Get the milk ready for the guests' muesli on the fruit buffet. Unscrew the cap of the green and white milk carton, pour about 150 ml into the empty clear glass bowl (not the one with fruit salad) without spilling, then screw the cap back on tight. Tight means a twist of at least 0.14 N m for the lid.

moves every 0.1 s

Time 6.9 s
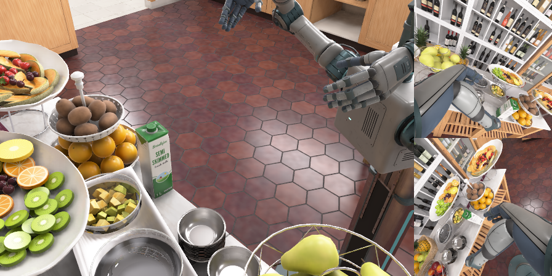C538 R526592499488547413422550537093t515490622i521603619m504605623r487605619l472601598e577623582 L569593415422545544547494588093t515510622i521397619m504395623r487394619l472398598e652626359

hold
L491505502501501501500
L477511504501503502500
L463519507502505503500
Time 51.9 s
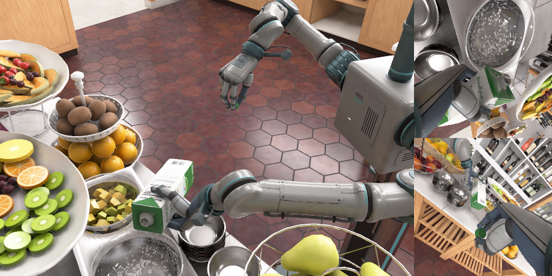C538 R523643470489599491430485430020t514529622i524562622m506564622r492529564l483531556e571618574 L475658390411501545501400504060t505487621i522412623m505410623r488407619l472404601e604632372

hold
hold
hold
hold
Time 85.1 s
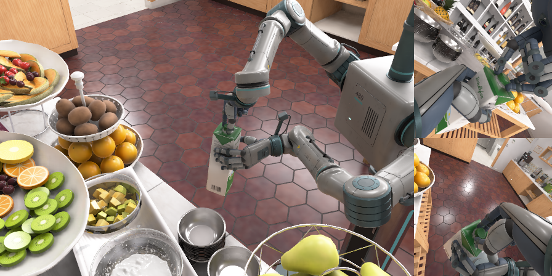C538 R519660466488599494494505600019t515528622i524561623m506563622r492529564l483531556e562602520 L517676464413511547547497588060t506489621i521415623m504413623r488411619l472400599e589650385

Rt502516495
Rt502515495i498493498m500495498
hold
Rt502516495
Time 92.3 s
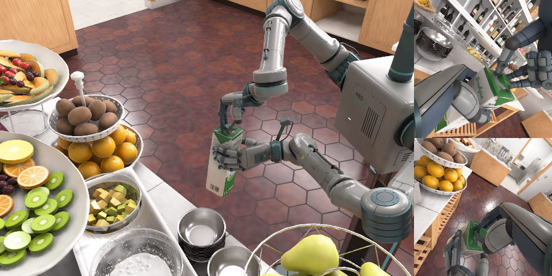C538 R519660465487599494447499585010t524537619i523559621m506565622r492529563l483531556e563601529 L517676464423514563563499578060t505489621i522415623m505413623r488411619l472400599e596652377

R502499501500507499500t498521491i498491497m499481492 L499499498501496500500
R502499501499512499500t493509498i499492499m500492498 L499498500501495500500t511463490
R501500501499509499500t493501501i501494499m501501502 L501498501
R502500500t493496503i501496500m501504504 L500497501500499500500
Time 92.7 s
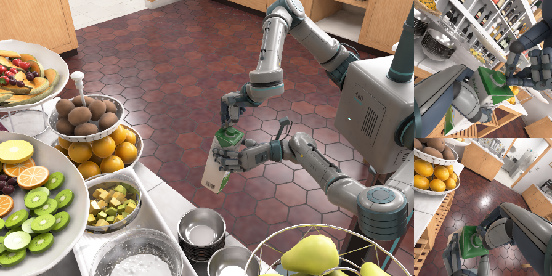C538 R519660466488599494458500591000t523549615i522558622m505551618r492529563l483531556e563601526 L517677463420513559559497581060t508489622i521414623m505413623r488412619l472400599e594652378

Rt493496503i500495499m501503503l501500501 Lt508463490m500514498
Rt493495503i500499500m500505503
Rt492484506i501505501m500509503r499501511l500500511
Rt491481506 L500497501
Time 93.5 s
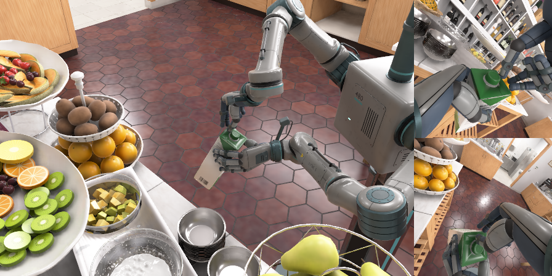C538 R519659466488599494459500591013t515535621i524563623m506562623r492531576l482531567e563601526 L517677463420513558559497581060t507488621i520414623m505413623r488412619l472400599e594652378

Rt496485502l500501502
Rl500501503
hold
Rt497488503
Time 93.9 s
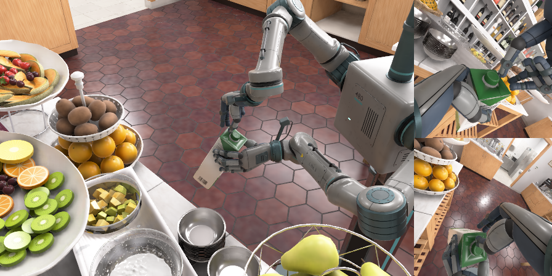C538 R519659466488599494459500591016t514532621i524563623m506562623r492531578l482532570e563601526 L517677463420513558559497581060t506488621i520414623m505413623r488412619l472400599e594652378

R502499499t498475501i500513500m500512500
R502495499t498473500i500513500
R502490499t499473500 L499496502
R501487499t500491499i500502499 L498496501499501500500t508463490m500514498
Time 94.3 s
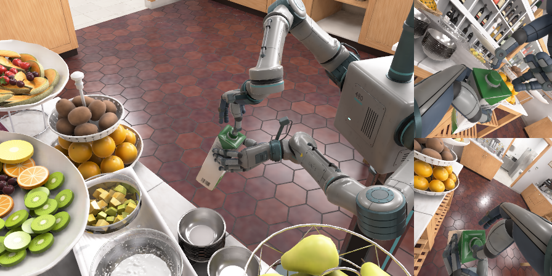C538 R519657466488599494458500591051t512508622i524574623m506574623r492531578l482532570e564600526 L516677464420513559559497581060t507488621i521414623m504413623r488412619l472400599e594652379

R499486498501498500500t502509500 L497496498498502498500
R497488497502496501500t502514500 L494496497497503497500
R496492495504494501500t502511500 L492496496496505497500
R494496493505492501500 L491496495496507495500
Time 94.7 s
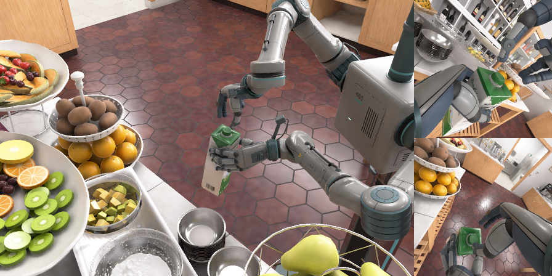C538 R518652464488599497454497589041t514518622i524574623m506574623r492531578l482532570e567598523 L514676463424519562562498578060t506488621i521414623m504413623r488412619l472400599e596650377

R493498491505491501500 L491495495496507494500
R493500491505491501500 L491495495495506495500
R494500493505492501500 L492495496495506495500
R495500495504494501500 L493497497497505496500
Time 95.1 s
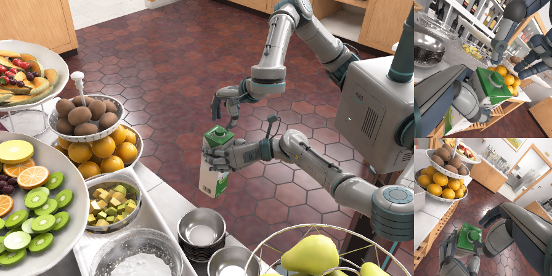C538 R514652461487599503443490581039t515520622i524574623m506574623r492531578l482532570e567598519 L510675461432529567570497572060t505488621i521414623m504413623r488412619l472400599e599646374

R497500496503495501500 L496497497498503497500
R498500497 L498498498498502498500
R500500498501498500500 L500498499
hold
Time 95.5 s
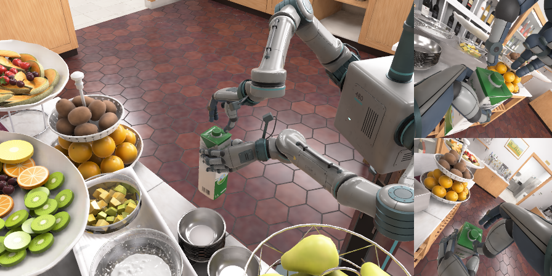C538 R513652460486599505439487578039t515520622i524574623m506574623r492531578l482532570e567598517 L508675460436533569572496569060t505488621i521414623m504413623r488412619l472400599e600645373

hold
hold
hold
hold
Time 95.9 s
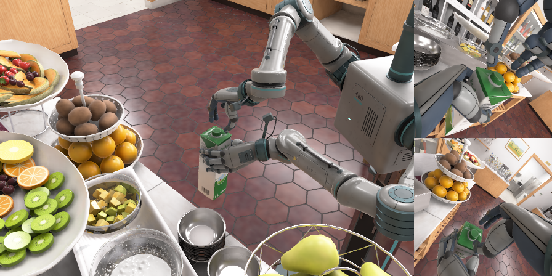C538 R513652460486599506438487578039t515520622i524574623m506574623r492531578l482532570e567598517 L508675460435533569572496569060t505488621i521414623m504413623r488412619l472400599e600645373

hold
hold
hold
hold
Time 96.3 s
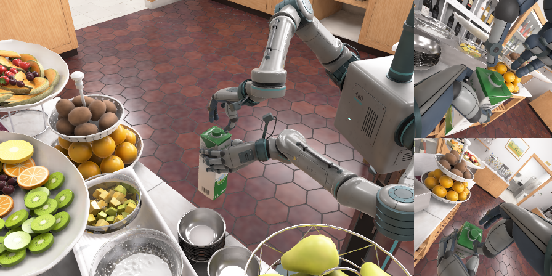C538 R513652460486599506438487578039t515520622i524574623m506574623r492531578l482532570e567598517 L508675460435533569572496569060t505488621i521414623m504413623r488412619l472400599e600645373

hold
hold
hold
hold
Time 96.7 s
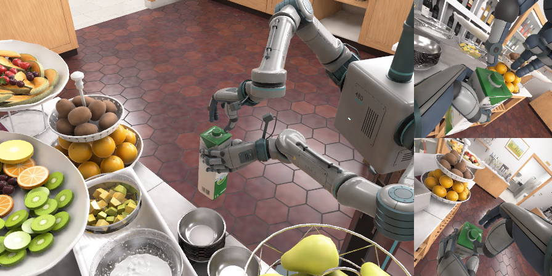C538 R513652460486599506438487578039t515520622i524574623m506574623r492531578l482532570e567598517 L508675460435533569572496569060t505488621i521414623m504413623r488412619l472400599e600645373

hold
hold
hold
hold
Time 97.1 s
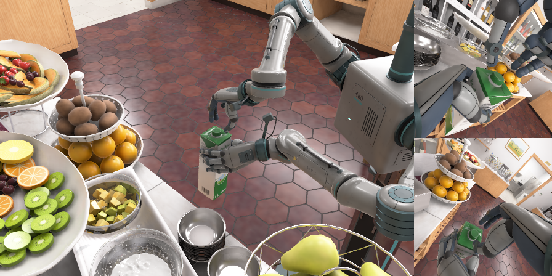C538 R513652460486599506438487578039t515520622i524574623m506574623r492531578l482532570e567598517 L508675460435533569572496569060t505488621i521414623m504413623r488412619l472400599e600645373

Lt510463491i500515501r499504500
hold
hold
hold
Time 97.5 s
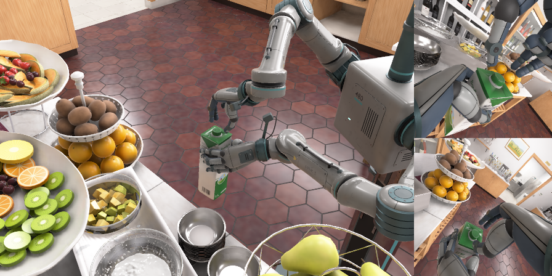C538 R513652460486599506438487578039t515520622i524574623m506574623r492531578l482532570e567598517 L508675460435533569572496569060t506490622i521414623m504414623r487413619l472400599e600645373

hold
hold
hold
hold
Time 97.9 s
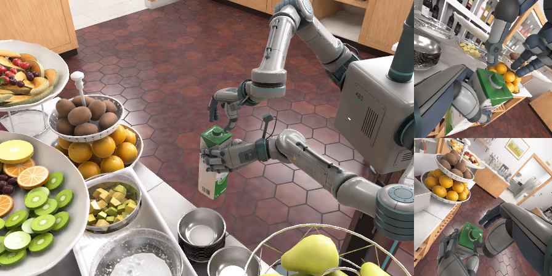C538 R513652460486599506438487578039t515520622i524574623m506574623r492531578l482532570e567598517 L508675460435533569572496569060t506490622i521415623m504415623r487413619l472400599e600645373

hold
hold
hold
hold
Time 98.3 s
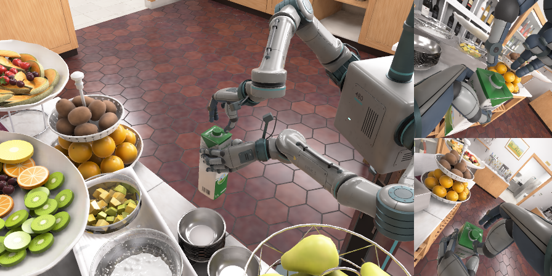C538 R513652460486599506438487578039t515520622i524574623m506574623r492531578l482532570e567598517 L508675460435533569572496569060t506490622i521415623m504415623r487413619l472400599e600645373

hold
hold
hold
hold
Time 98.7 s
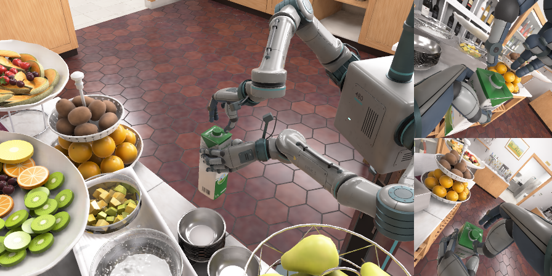C538 R513652460486599506438487578039t515520622i524574623m506574623r492531578l482532570e567598517 L508675460435533569572496569060t506490622i521415623m504415623r487413619l472400599e600645373

hold
Lt510462490i500513500m500511498r501503500
hold
hold
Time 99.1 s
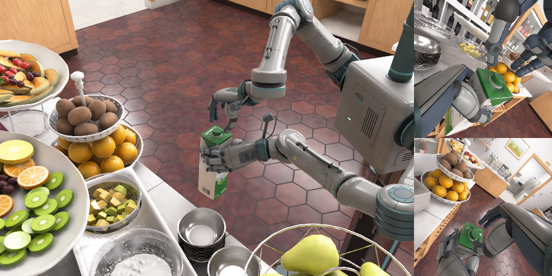C538 R513652460486599506438487578039t515520622i524574623m506574623r492531578l482532570e567598517 L508675460435533569572496569060t506490622i521415623m504415623r487413619l472400599e600645373

hold
hold
hold
hold
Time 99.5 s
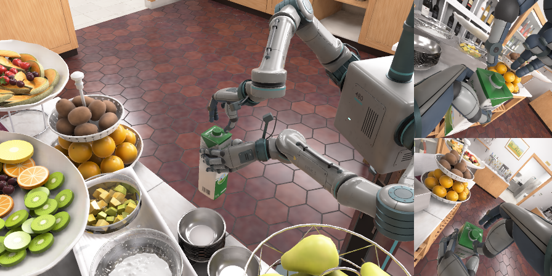C538 R513652460486599506438487578039t515520622i524574623m506574623r492531578l482532570e567598517 L508675460435533569572496569060t506490622i521415623m504415623r488413619l472400599e600645373

hold
hold
hold
hold
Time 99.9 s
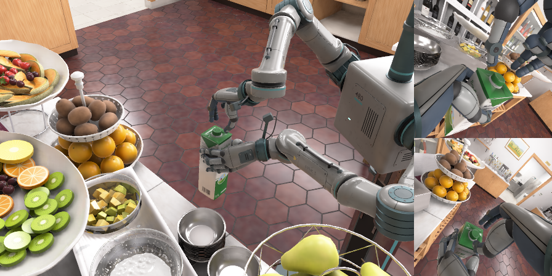C538 R513652460486599506438487578039t515520622i524574623m506574623r492531578l482532570e567598517 L508675460435533569572496569060t506490622i521415623m504415623r488413619l472400599e600645373

hold
hold
hold
hold
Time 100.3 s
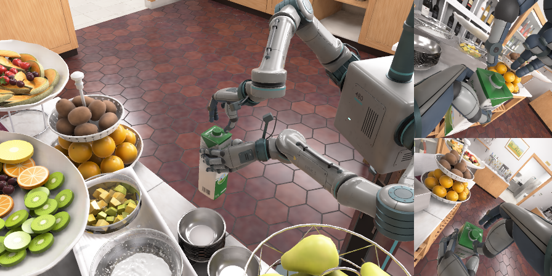C538 R513652460486599506438487578039t515520622i524574623m506574623r492531578l482532570e567598517 L508675460435533569572496569060t506490622i521415623m504415623r488413619l472400599e600645373

hold
hold
hold
hold
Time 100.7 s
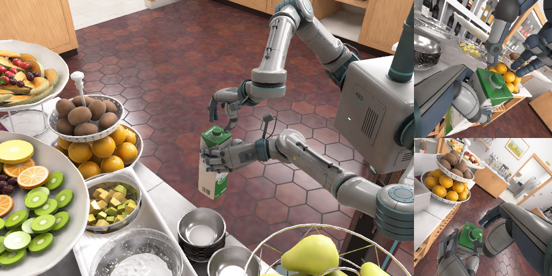C538 R513652460486599506438487578039t515520622i524574623m506574623r492531578l482532570e567598517 L508675460435533569572496569060t506490622i521415623m504415623r488413619l472400599e600645373

hold
hold
hold
R497504502497500497500t500502500i500499500m500499500
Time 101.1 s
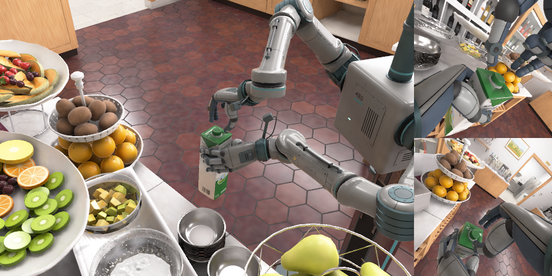C538 R513652460486599506438487578039t515520622i524574623m506574623r492531578l482532570e567598517 L508675460435533569572496569060t506490622i521415623m504415623r488413619l472400599e600645373

R494509504495500494500t500505499i500498500m500497499r500500499
R493512505495500493500t500501500i500499500m500499500
R495512504496500494500t500507498i499496500m500496499r500500498l500500499
R498510502497500497500t500499500i500501500m500501500r500500499l500500501
